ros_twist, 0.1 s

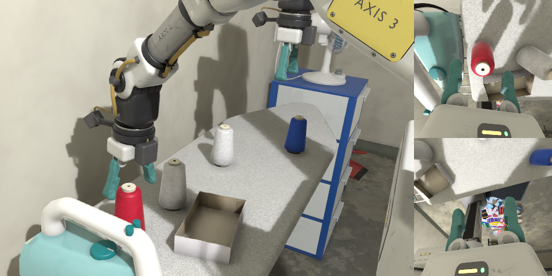R 403 -288 1155, 0 0 -100, 0 -100 0, 72. L 559 44 990, 8 -2 -100, -27 -96 0, 72. Camera 179 542 1343, 40 -83 -39, -89 -46 7

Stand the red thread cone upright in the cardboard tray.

right_twist: {linear: {x: 0.003, y: 0.001, z: -0.001}, angular: {x: 0.00, y: 0.00, z: 0.00}}
right_gripper: {position: 0.072}
left_twist: {linear: {x: 0.001, y: 0.001, z: -0.084}, angular: {x: 0.00, y: 0.00, z: 0.00}}
left_gripper: {position: 0.072}
